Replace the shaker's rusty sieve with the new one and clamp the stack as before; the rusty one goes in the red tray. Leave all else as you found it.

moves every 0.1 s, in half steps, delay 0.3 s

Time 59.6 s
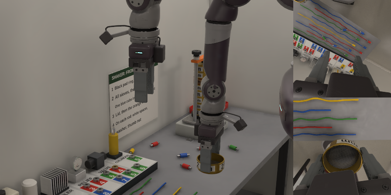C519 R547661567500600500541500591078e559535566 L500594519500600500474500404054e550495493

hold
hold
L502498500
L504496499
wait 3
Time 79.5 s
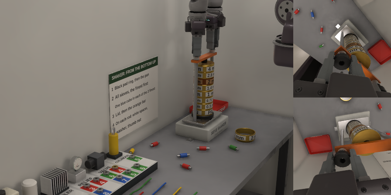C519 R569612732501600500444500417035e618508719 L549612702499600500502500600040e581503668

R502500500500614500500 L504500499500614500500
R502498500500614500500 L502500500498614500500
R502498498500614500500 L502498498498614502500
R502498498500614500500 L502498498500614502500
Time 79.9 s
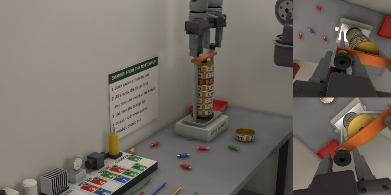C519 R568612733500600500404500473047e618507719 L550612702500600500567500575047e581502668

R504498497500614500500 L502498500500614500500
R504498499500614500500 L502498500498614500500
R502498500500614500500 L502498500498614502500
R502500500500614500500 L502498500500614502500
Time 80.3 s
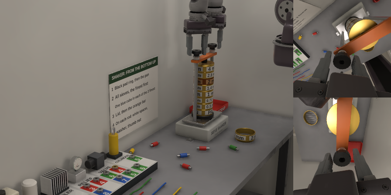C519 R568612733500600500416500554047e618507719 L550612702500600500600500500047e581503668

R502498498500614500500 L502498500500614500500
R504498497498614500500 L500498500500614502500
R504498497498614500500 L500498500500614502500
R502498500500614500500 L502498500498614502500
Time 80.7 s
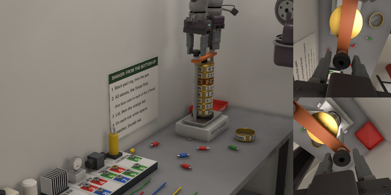C519 R568612733500600500483500599047e618507719 L550612702500600500567500426047e581503668

R502498500500614500500 L502498500498612502500
R502498498500614500500 L502498500500614500500
R502498498500606500500 L502498498500606500500
R502498498500566500500 L502500498500568500500
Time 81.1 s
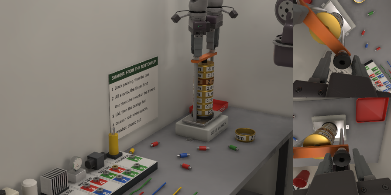C519 R569612733500600500562500578047e618507719 L549612703500600500490500400047e581503668

R504500499500518500483 L502500498500518500483
R504500499500458500500 L502498500500458500500
R502498500500410500500 L502498500500410500500
R504498499500388500491 L504498497500388500500
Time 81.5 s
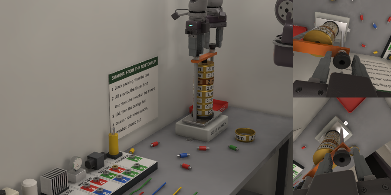C519 R569612733500600500592500540038e618507719 L549612703500600500444500417047e581503668

R504498499500384500500 L504498499500386500500
R504498499500384500500 L504498499500386500492
R504498499500386500500 L504498499502386500500
R504498499500386500500 L502498500502386500500
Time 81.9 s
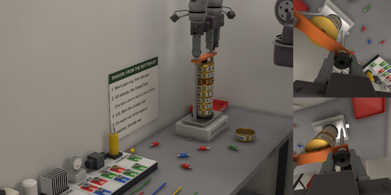C519 R568612733500600500532500595035e618507719 L549612702500600500524500403034e581503668

R504498499500386500500 L502498502502386500500
R504498499500386500500 L502498502502386500500
R504498499500386500500 L502498502502386500500
R504498499500386500500 L502496502502386500500
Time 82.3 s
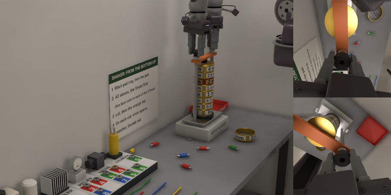C519 R568612733500600500452500587035e618507719 L549612702500600500588500452034e581503668

R504498499500386500500 L500496502502386500500
R504498499500386502500 L500496502502386500500
R504498499500386502500 L500496502502386500500
R504498499500386500500 L500496502504386499500
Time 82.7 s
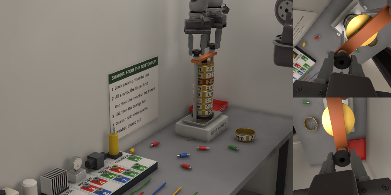C519 R568612733500600500403500523035e618507719 L550612702500600499594500533034e582503668

R504498499500386500500 L498496502504386499500
R504498499500386502500 L498496502502386500500
R504498499500394502500 L498496500502394500500
R506498499500432500500 L498498500502432502500
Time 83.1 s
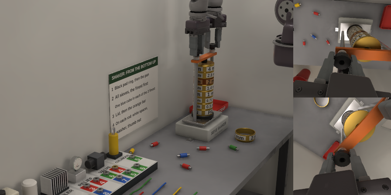C519 R568612733500600500412500452035e618507719 L550612702500600499548501588034e582503668

R506498499500482500512 L498498500502482502513
R506498499500542500500 L498498500502542502500
R502498500500588502500 L500498500502588502500
R500498498500610500500 L502498498500610502500
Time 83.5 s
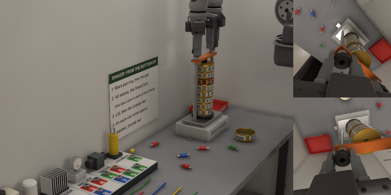C519 R569612733500600500446500416047e618507719 L550612703500600499500501600043e581503668

R500498498500614500500e502508500 L502498498500614502500e500498500
R502498498500614500500 L502498500498614500500
R504498499500614500500 L502498500498614500500
R502498500500614500500 L502498498500614500500
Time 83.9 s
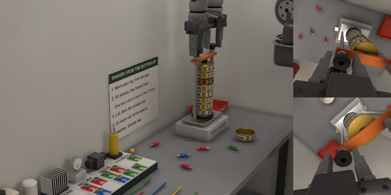C519 R569612733500600500401500483047e618507719 L549612703500600500574500567047e581503668

R502498500500614500500 L502498498500614502500
R502498498500614500500 L502498498500614502500
R502498498500614500500 L502498500498614502500
R502498500500614500500 L502498500498614502500
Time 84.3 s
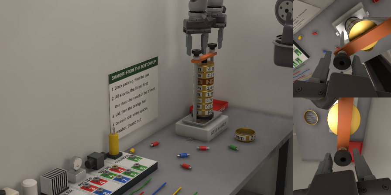C519 R569611733500600500422500562047e619507719 L549612703500600500600500490047e581503668

R502498500500614500500 L502498500498614500500
R502498500500614500500 L502498500500614500500
R502498498500614502500 L502498498500614502500
R502498498500614502500 L502498498500614502500
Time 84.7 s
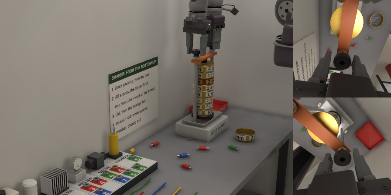C519 R569611733500600500494500600047e618507719 L549612703500600500559500419047e581503668

R504498497498614500500 L502498500500614500500
R502498500498614500500 L502498500500614500500
R502500500500606500500 L502498500500606502500
R502500500500568500500 L502498498500566502500
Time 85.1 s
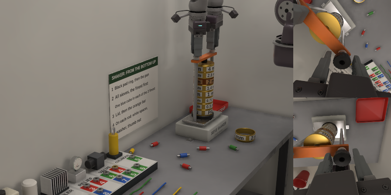C519 R569611732500600500562500578047e619507719 L549612703500600500490500401047e581503668

L502498498500524500500
L502498498500504500500
hold
R502498498500492500483 L502498500500492500482
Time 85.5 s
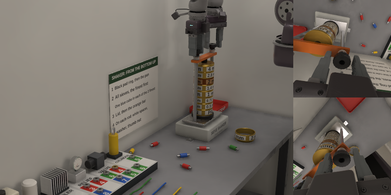C519 R569612733500600500593500538047e618507719 L549612703500600500443500418047e581503668

R502498498500454500500 L502498500500452500500
R504498499500412500500 L502498500500412500500
R504498499500390500491 L504498497500390500500
R504498499502386500500 L504498499500386500500
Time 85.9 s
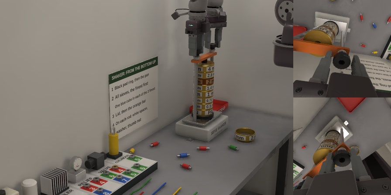C519 R568612733500600500587500550035e618507719 L549612703500600500454500411034e581503668

R504498499502384500500 L504498499502386500493
R504498499500386500500 L504498499502386500500
R504498499500386500500 L504498499502386498504
R504498499502386500500 L502498502502386500500
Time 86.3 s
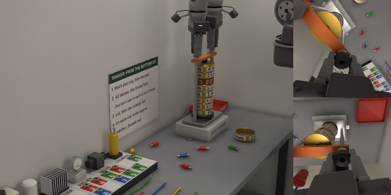C519 R568612733500600500522500597035e618507719 L549612702500600500534500406034e582503668

R504498499502386500500 L502498502502386500500
R504498499500386500500e498502498 L502498502502386500500e493498505
R504498499500386500500 L502498502502386500500
R504498499500386500500 L500498502502386500500
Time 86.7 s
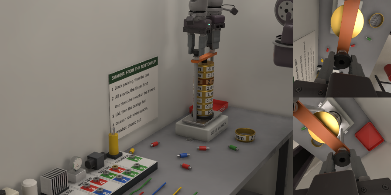C519 R568611733500600500435500576035e618507719 L549612702500600499596500472034e582503668

R504498497500386502500 L500498502502386500500
R504498497500386502500 L500498502504386499500
R504498497500386502500 L500498502504386499500
R504498497500386502500 L498498502504386499500
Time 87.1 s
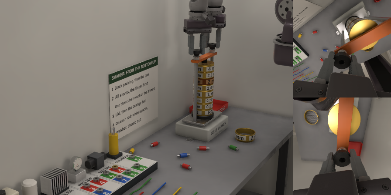C519 R568611733500600500401500513035e618507720 L550612702500600499590501543034e581503668

R506498499500386502500 L498498502504386499500
R506498499500394500500 L498498500504394501500
R506498499500432500500 L498498500502432502500
R506498499500482500512 L498498500502482502513
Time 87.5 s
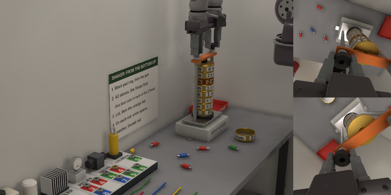C519 R568611733500600500431500428035e618507719 L550612702500600499519501598034e581503668

R506498499500542500500 L498498500502542502500
R502496498500588500500 L500500498502588502500
R500498498500610500500 L502500498500610500500
R500498498500614500500 L502498500498614500500
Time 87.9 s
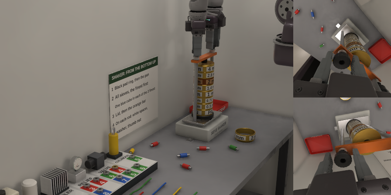C519 R569611733500600500430500429047e618507719 L549612703500600500521500598047e581503668

R502498500500614500500 L502498500500614502500
R502498500500614500500 L502498498500614502500
R502498500500614500500 L502498498498614502500
R502498498500614500500 L502498500498614500500
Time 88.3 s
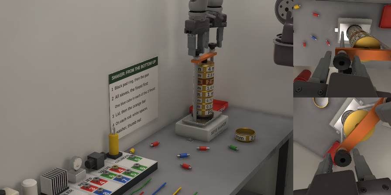C519 R568611733500600500400500494047e618507719 L549612703500600500581500559047e581503668

R502498498500614500500 L502498500500614500500
R502498500500614500500 L502498498500614500500
R502498500500614500500e502504500 L504498497500614502500
R502498500500614500500 L504498497498614502500
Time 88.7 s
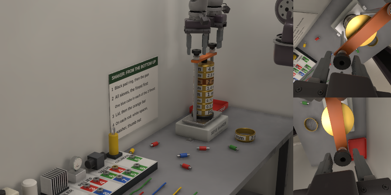C519 R568611733500600500429500570047e618506719 L549612703500600500598500480047e581503668

R502498498500614500500 L504498497498614502500
R502498498500614500500 L502498500500614500500
R502500498500614500500 L502500500500614500500
R502498500500614502500e498504500 L500500498500614502500e495496505
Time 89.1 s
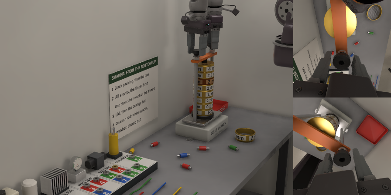C519 R568611733500600500515500599047e618507719 L550612702500600500541500409047e582503667

R502498500500614502500 L502498498500614502500
R502498500500606500500 L502498500500606502500
R502498498498566500500 L502498500500566500500
R502496498500518500483 L502498500500518500482
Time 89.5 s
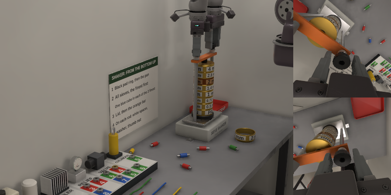C519 R568611733500600500577500563047e619507719 L549612702500600500469500405047e581502668

R502498500500458500500 L502498498500458500500
R502498500500410500500 L502498498500412500500
R502498500500390502492 L502498498500388500500
R502498500500384502500 L502498498500384500493
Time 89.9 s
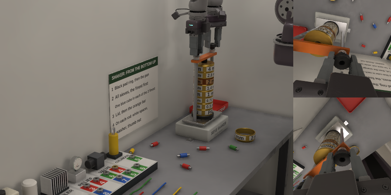C519 R568611733500600500587500550035e618507719 L549612703500600500454500411034e581502668

R502498500500384500500 L502498498502386500500
R502498500500386500500 L502498498502386500504
R502498500500386500500 L502498498502386500500
R502498500502386500500 L502498498502386500500
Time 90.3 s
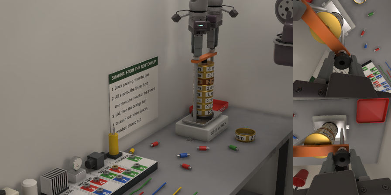C519 R568611733500600500512500599035e618507719 L549612702500600500543500410034e581502668

R502498500502386500500 L502498498502386500500
R502498500500386500500 L502498498502386500500
R502498500500386500500 L502498498502386500500
R502498500502386500500 L502498498502386500500
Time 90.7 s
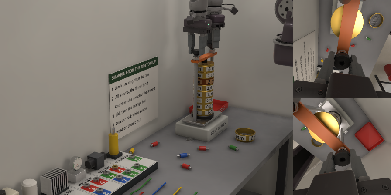C519 R568611733500600500443500582035e618507719 L549612702500600499593500462034e581503668

R502498500502386502500 L502498498502386500500
R502498500500386502500 L502498498502386500500
R502498500500386500500 L502498498502386500500
R502498500500386500500 L502498498502386500500
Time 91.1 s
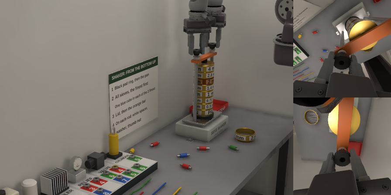C519 R568611733500600500401500513035e618506719 L550612702500600499590500543034e581503668

R502498500500386502500 L502498498502386500500
R502498500500394502500 L502498498502394500500
R502500500500432500500 L502498498502432500500
R502500500500474500500 L502498498502474500500
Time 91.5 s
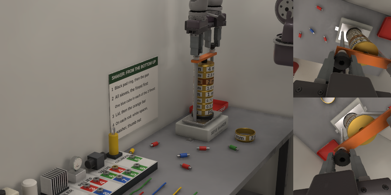C519 R568611733500600500431500428035e618506719 L550612702500600499519501598034e582503668

hold
hold
R502500500500546502512 L502498498502548500513
R502500500500594502500 L502498498502594500500
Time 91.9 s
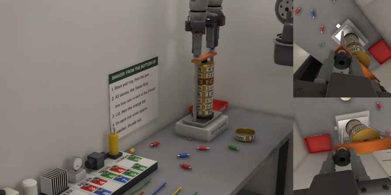C519 R568611733500600500447500415035e618506719 L550612702500600499498501600034e581503668

R502500500500614500500 L502498498500614500500
R502498498500616500500 L502498500500616500500
R502498498500614500500e502504500 L502498500500614500500
R504498497500614500500 L502498500500614502500
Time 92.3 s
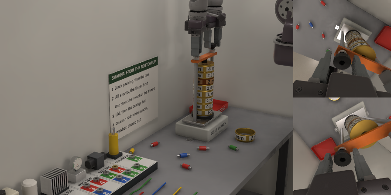C519 R568611733500600500411500454047e618506719 L549612702500600500549500587047e581503668

R504498499500614500500 L502498498500614502500
R502496500500614500500e498502500 L502498498500614502500e495496505
R502498500500614500500 L502500500498614500500
R502498498500614500500 L502500500498614502500
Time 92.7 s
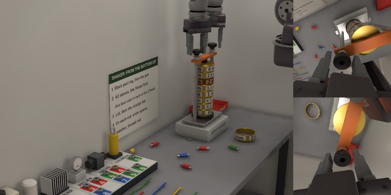C519 R568611733500600500411500545047e619507719 L549611702500600500599500511047e582503667

R502500498498614500500 L502498500500614502500
R502498500500612500500 L502496500500614502500
R502498500500614500500 L502498498498614500500
R502498498500614500500 L502498498498614500500
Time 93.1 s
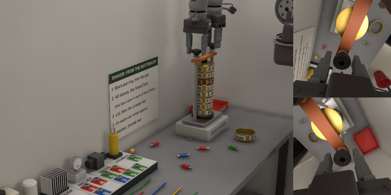C519 R568611733500600500463500593047e619507719 L549612702500600500581500442047e581502668

R502498498500614500500 L502498500500614502500
R502498500500614500500 L502498500500614502500
R502498500500614502500 L504498497500614500500
R502500500500606502500 L502498498500606500500
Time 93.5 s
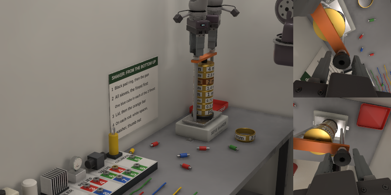C519 R568611733501600500554500584047e618507719 L549612702500600500500500400047e581502668

R502500498500568500500 L502498500500566500500
R502498498500518500483 L502500500500516500482
R502498500500456500500 L502500500500458500500
R502498500500410500500 L502498498500412500500
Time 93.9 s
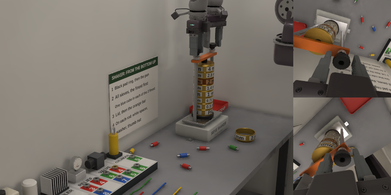C519 R568611733500600500592500538045e618507719 L549611702500600500444500417047e581502668

R502498500500390500500 L502498498500390500500
R502498500500386500492 L502498498500386500500
R502498500500386500500 L502498498502386500493
R502498500500386500500 L502498498502386500504
